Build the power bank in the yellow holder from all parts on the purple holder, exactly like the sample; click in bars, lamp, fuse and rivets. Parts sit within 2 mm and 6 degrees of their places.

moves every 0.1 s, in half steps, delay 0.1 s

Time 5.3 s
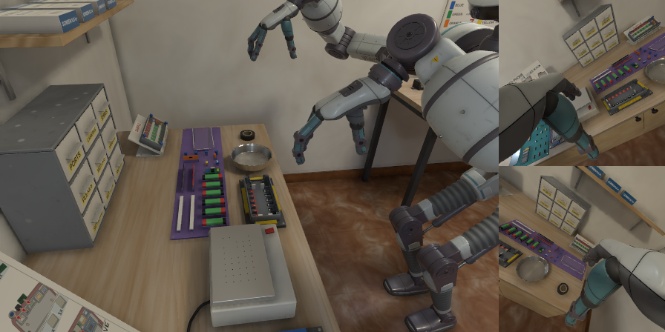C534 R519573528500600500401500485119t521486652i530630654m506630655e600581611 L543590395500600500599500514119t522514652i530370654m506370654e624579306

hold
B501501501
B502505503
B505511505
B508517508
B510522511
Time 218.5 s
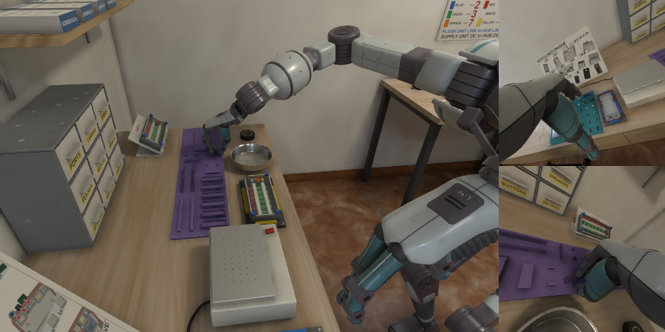C534 R467650495493600503407493537014t522541653i534574654m509575655e586570553 L546590311500600500595500532119t522514652i530370654m506370654e642579238

Rt499501500i500499500m500498500
Rt499504500i500496500m500495500
Rt500504500m500495500
Rt500504500i500495500m500495500
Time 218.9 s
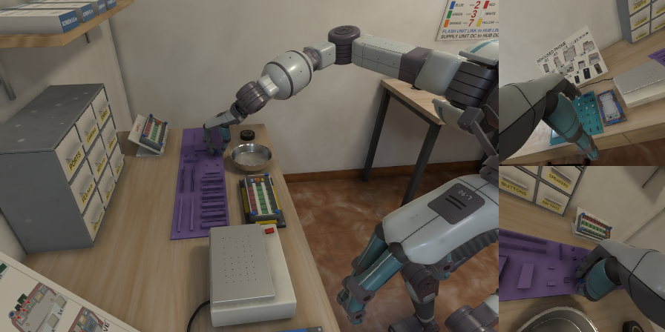C534 R467650495493600503407493537009t521543653i534572655m509572655e586570553 L546590311500600500595500531119t522514652i530370654m506370654e642579238

Rt500504500i500495500m500495500
Rt500499500i500495500m500494500
Rt500502499i499499499m500499499
Rt500504498
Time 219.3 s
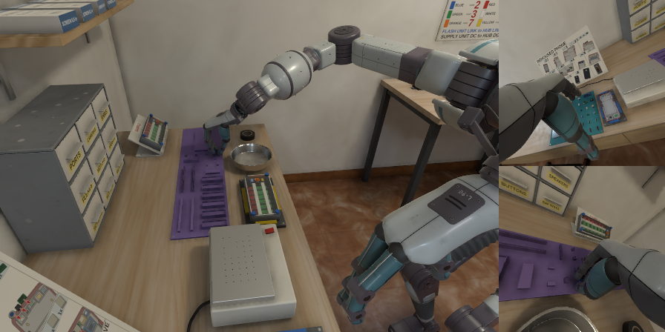C534 R467650495493600503407493537003t521544653i534568655m509567656e586570553 L546590311500600500595500532119t522514652i530370654m506370654e642579238

Rt500506499i499499500m500498499
Ri500498500
Rm500497499
hold
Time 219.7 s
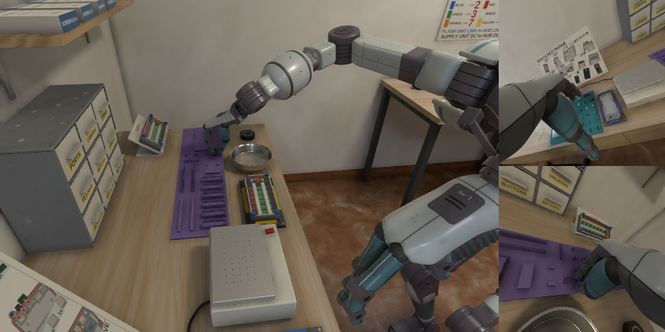C534 R468650495493600503407493537002t522545653i534569655m509568655e586570553 L546590311500600500595500532119t522514652i530370654m506370654e642579238

R500498500
R500496500
R500496500
hold
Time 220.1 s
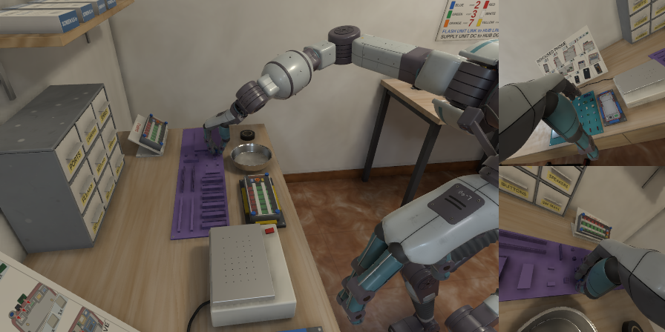C534 R468650495493600503407493537002t521545653i534568655m509568655e586570553 L546590311500600500595500532119t522514652i530370654m506370654e642579238

hold
R500496500
R500490500
R500478500
R502466496499496498500
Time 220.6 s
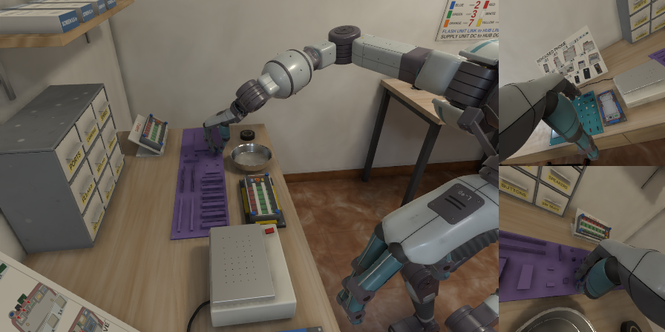C534 R468648495493600503407493537002t521545653i534568655m509568655e587570553 L546590311500600500595500532119t522514652i530370654m506370654e642579238

R510456483498484494500e510490507
R516452468496470488500e510488507
R524464452494456479500e502490503
R531482442495446474500e496492498
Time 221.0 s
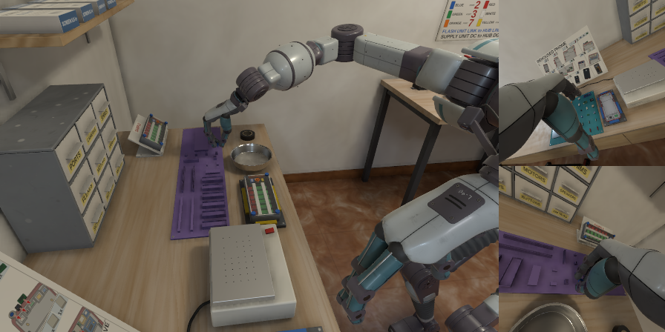C534 R471639490501600500402501519002t522545653i534568655m509568655e589568554 L546590311500600500595500531119t522514652i530370654m506370654e643579238

R533494435498440474500e486488491 Le500498500
R535496431499438476500e483486488
R539498428500436483500e480490487
R542498426500434490500e486494491
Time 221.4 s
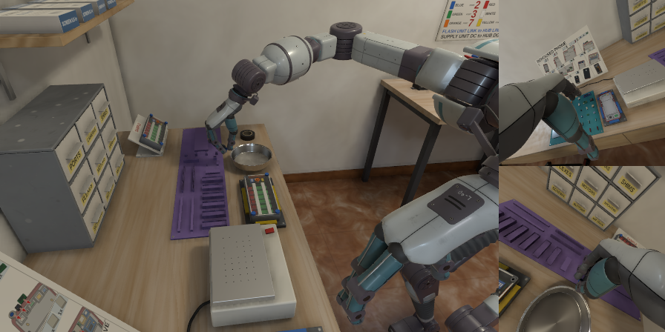C534 R478638478515599504403516481002t522545653i534568655m509568655e586566552 L546590311500600500595500532119t522514652i530370654m506370654e643579238

R543500428497434500500e495500496
R544502429493434508500e506506505
R547504432486436515500e518512511
R546504435480438517500
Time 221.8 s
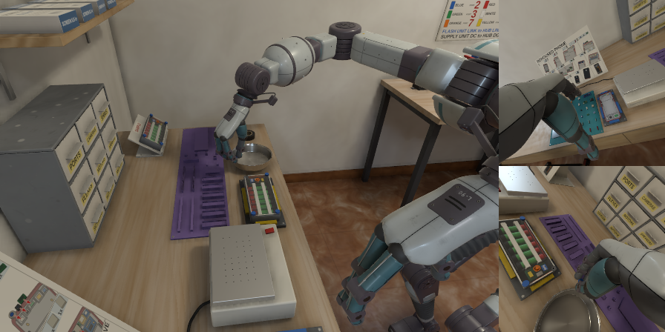C534 R488638461508599508425511435002t522545653i534568655m509568655e586567552 L546590311500600500595500531119t522514652i530370654m506370654e642579238

R543506440479442516500
R536508448480448513500
R522514463483464508500
R513518480488480504500
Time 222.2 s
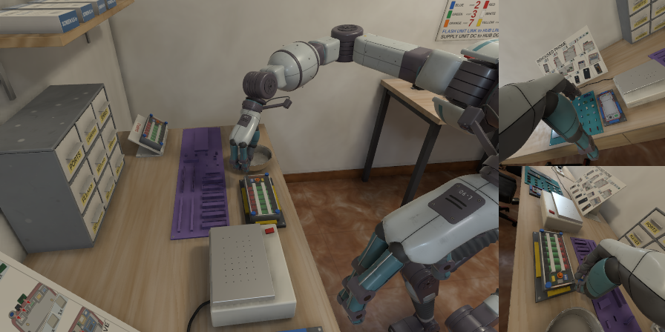C534 R495639451497600497451496413002t522545653i534568655m509568655e588569554 L546590311500600500595500532119t522514652i530370654m506370654e642579238

R507512492494490502500
R503504498
hold
hold
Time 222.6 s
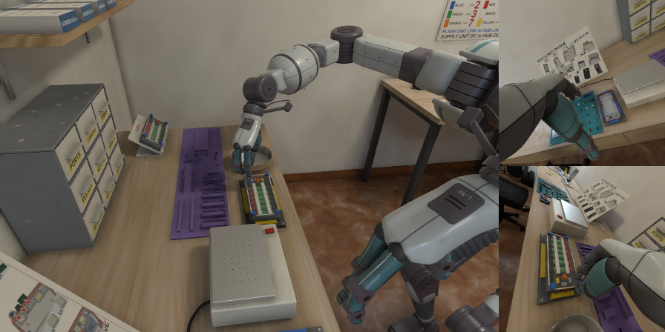C534 R496641449496600494456493410002t522545653i534568655m509568655e588570554 L546590311500600500595500532119t522514652i530370654m506370654e642579238

hold
R500506500
R500508500
R498508501
R498506501
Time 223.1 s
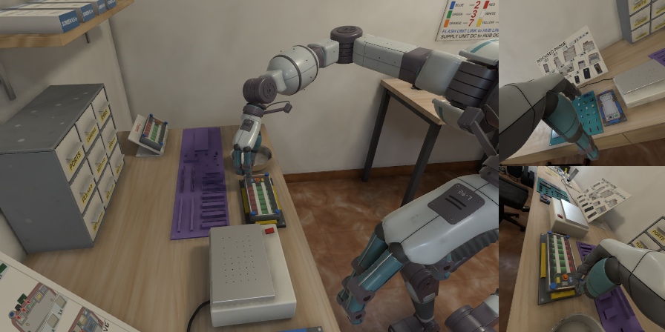C534 R496642449496600493456493410002t522545653i534568655m509568655e588570554 L546590311500600500595500532119t522514652i530370654m506370654e642579238

R500506500
R500506500
R500506500
R500506500
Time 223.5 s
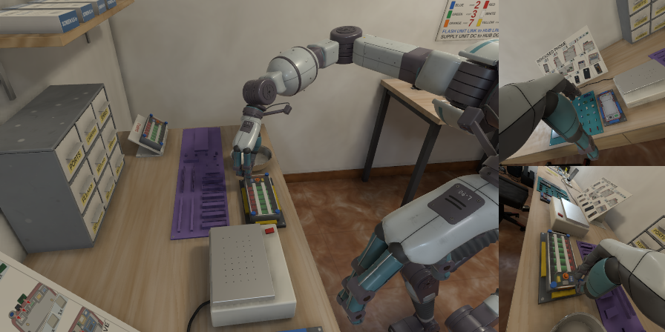C534 R496643449496600493456493410002t522545653i534568655m509568655e588570554 L546590311500600500595500532119t522514652i530370654m506370654e642579238

hold
R500504500
hold
hold
R500500500
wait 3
Rt500503499m500499499
Rt500501500i500499500m500499500
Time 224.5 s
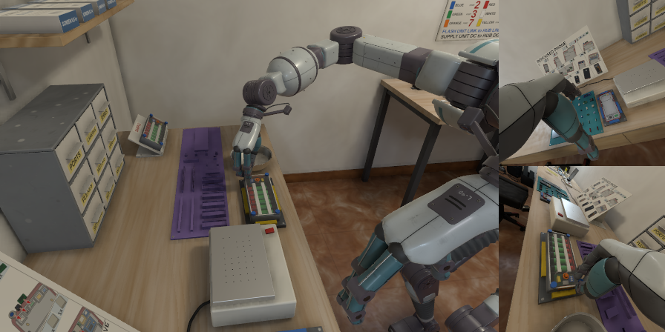C534 R496643449496600493456493410002t521545653i534568655m509568655e588570554 L546590311500600500595500532119t522514652i530370654m506370654e642579238

Rt500499500i500501500m500501500
hold
Rt500499500i500502500m500501500
Rt500499500i500502500m500502500
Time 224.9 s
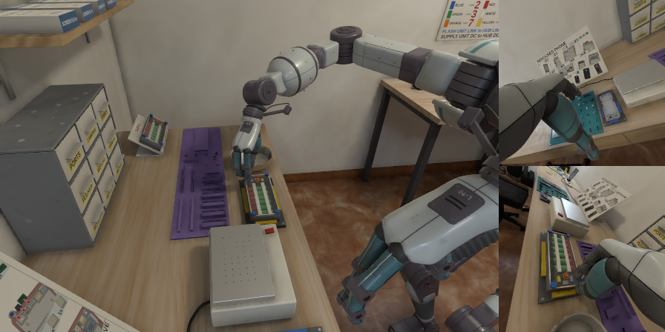C534 R496643449496600493456493410005t521544654i534569655m509569655e588570554 L546590311500600500595500532119t522514652i530370654m506370654e642579238

Rt500496500i500505500m500505500
Ri500507500m500508500
Rt500498500i500505500m500505500
Ri500501500m500502500
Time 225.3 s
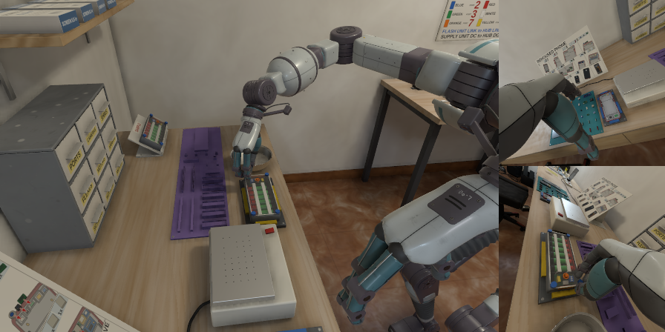C534 R496643449496600493456493410013t521541654i534574655m509574655e588570554 L546590311500600500595500532119t522514652i530370654m506370654e642579238

R499494498t500501500m500499500
R496482495
R493472488
R489472478
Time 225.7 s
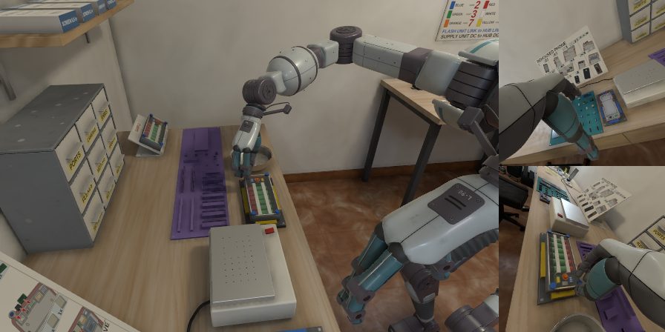C534 R496642449496600493456493410014t521541654i534575655m509575655e588570554 L546590311500600500595500532119t522514652i530370654m506370654e642579238

R486480475497500500500
R491490484
R496498495500500500500
hold
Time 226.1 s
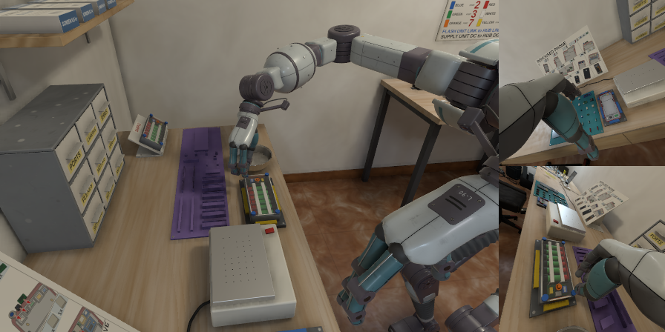C534 R494637445497600492456492410013t521541654i534575655m509575655e585569552 L546590311500600500595500532119t522514652i530370654m506370654e642579238

hold
hold
hold
R500516503
R500530503
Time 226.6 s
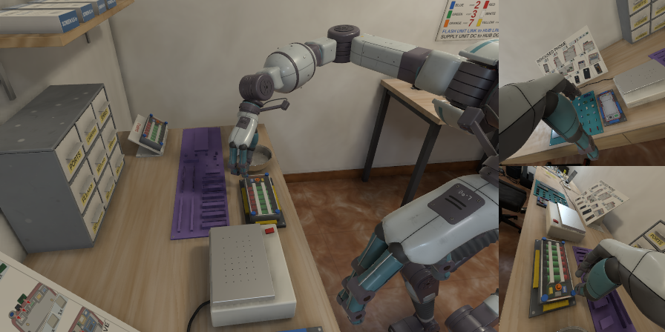C534 R494637445496600493456492410013t521541654i534575655m509575655e584569551 L546590311500600500595500532119t522514652i530370654m506370654e642579238

R500534503
R501528502
R501526502
Rt500499500
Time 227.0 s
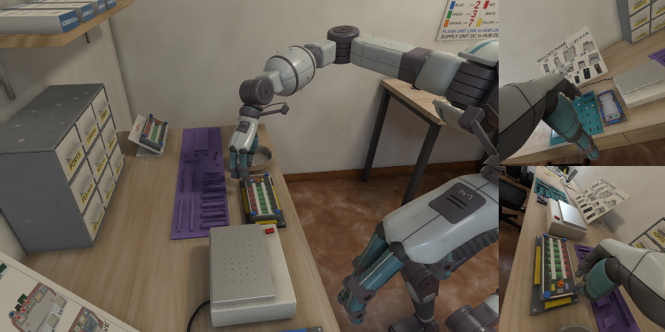C534 R494641445496600493456492410012t522542653i534575655m509575655e584570551 L547589311499600500595501531119t522514652i530370654m506370654e642579238

R497524500500500500500
R497522500t500497501
R499514498t500497501
R499504498t500497501
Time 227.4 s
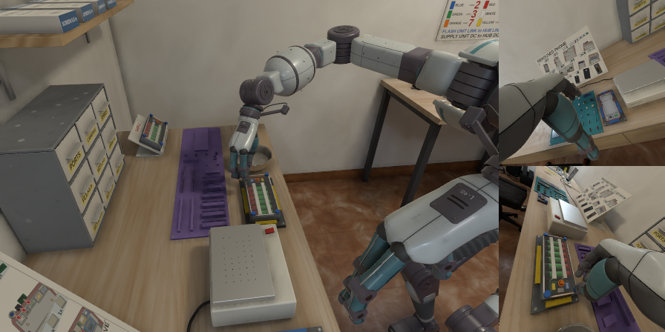C534 R494641446496600494456493410012t522543653i534575655m509575655e584570551 L547589311499600500595501531119t522514652i530370654m506370654e642579238

R499492498t500497501
R499482498
R499482498t500499500
Rt500501500
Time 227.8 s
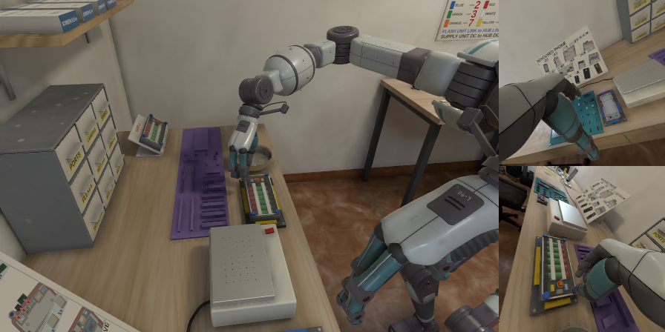C534 R493639445496600493456492410014t521540654i534575655m509575655e584569551 L546590311500600500595500532119t522514652i530370654m506370654e642579238

hold
hold
R501486502t500499500i500501500m500501500
R502472503500504500500t500496500i500504500m500505500e508490507
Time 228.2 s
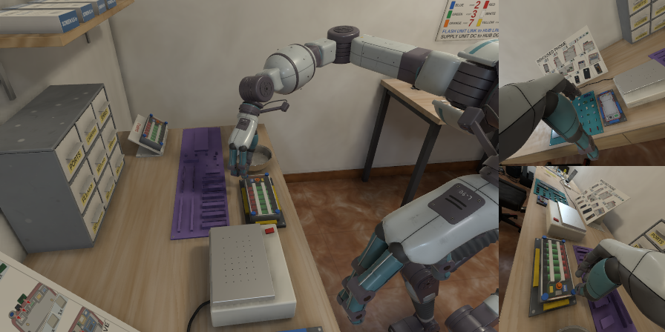C534 R493639445496600493456492410014t521541654i534575655m509575655e585569552 L546590311500600500595500532119t522514652i530370654m506370654e642579238

R507456510500520500500t500492500i500508500m500508500
R513452518502540499500t500490500i500510500m500510500
R520460527505554496500t500489500i500511500m500511500
R523472530505564496500t500489500i500511500m500511500
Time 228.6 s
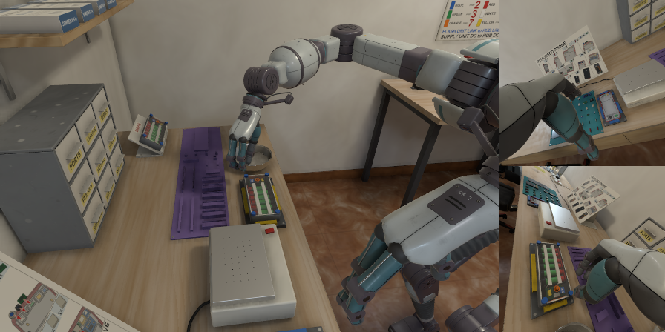C534 R495631447496600494444493417029t521534654i534582655m509583655e589568554 L546590311500600500595500531119t522514652i530370654m506370654e643578238

R523478530505570496500t500489500i500511500m500511500
R524478532502572496500t500489500i500511500m500511500
R523478530502566496500t500489500i500510500m500510500
R519480528502560496500
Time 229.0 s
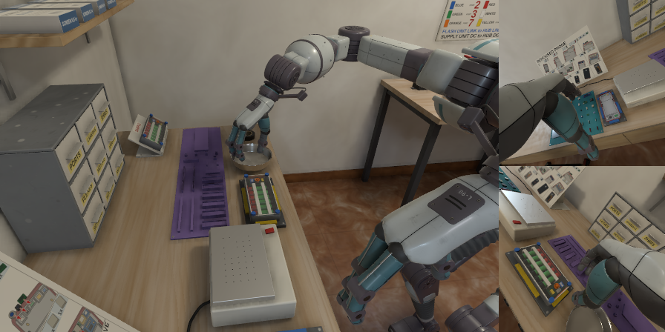C534 R500625455498600498409497458060t521518654i534598655m509599655e597570559 L546590311500600500595500532119t522514652i530370654m506370654e643579238

R514488522505544496500
R510494513503528498500
R504498505503514498500
hold
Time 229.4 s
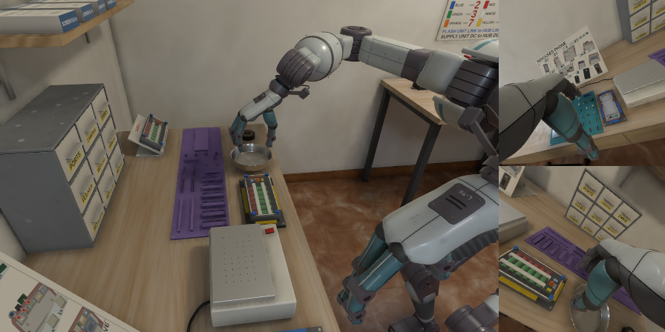C534 R503622459499600499401499484070t521513654i534603655m509603655e597570559 L546590311500600500595500532119t522514652i530370654m506370654e643578238

R500500500
hold
R500500500500500500500
hold
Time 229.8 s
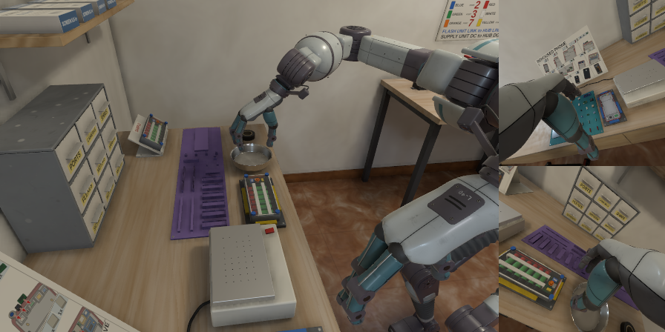C534 R503622459500600500401500486070t521513654i534603655m509603655e596570558 L546590311500600500595500532119t522514652i530370654m506370654e643578238

hold
hold
hold
hold
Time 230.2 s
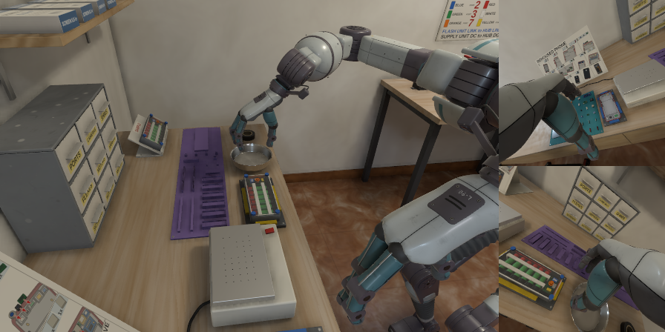C534 R503622459500600500401500486070t521513654i534603655m509603655e596570558 L546590311500600500595500532119t522514652i530370654m506370654e643578238

hold
hold
hold
hold
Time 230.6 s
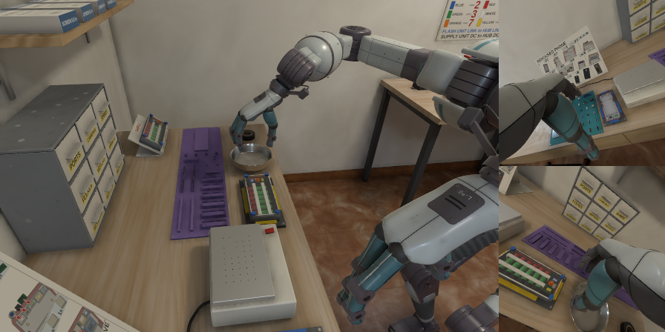C534 R503622459500600500401500486070t521513654i534603655m509603655e596570558 L546590311500600500595500532119t522514652i530370654m506370654e643578238

done
